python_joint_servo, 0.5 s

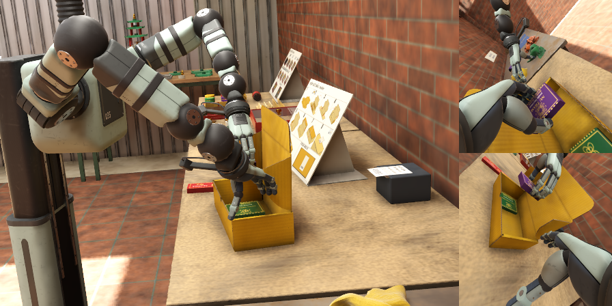R joints 131 43 11 102 -7 -26 -89, 501 -234 131, 4 8 -100, 43 90 9, 81, tips 12 -26 94, 18 105 94, 4 106 95, -11 105 92. L joints 118 23 56 111 21 -4 -69, 450 -30 171, 1 -5 -100, -33 94 -5, 51, tips 13 -11 104, 18 -76 107, 3 -73 105, -10 -74 102. Torso joints 742. Base. Camera 679 -1339 537, -18 95 -25, 98 17 -7
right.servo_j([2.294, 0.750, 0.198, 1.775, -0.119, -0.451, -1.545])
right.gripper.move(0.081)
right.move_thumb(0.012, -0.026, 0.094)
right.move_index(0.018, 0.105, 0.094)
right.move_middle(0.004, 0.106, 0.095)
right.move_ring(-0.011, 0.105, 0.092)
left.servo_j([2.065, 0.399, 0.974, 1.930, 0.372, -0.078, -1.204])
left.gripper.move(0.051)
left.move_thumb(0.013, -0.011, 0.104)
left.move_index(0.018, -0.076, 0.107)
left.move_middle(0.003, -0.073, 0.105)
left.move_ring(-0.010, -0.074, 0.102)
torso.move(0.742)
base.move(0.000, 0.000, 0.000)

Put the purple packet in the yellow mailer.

right.servo_j([2.296, 0.750, 0.198, 1.779, -0.119, -0.448, -1.545])
right.move_thumb(0.013, -0.026, 0.093)
left.servo_j([1.950, 0.221, 0.975, 1.755, 0.334, -0.040, -1.193])
left.gripper.move(0.036)
left.move_thumb(0.012, -0.023, 0.102)
left.move_middle(0.004, -0.064, 0.103)
left.move_ring(-0.010, -0.072, 0.102)
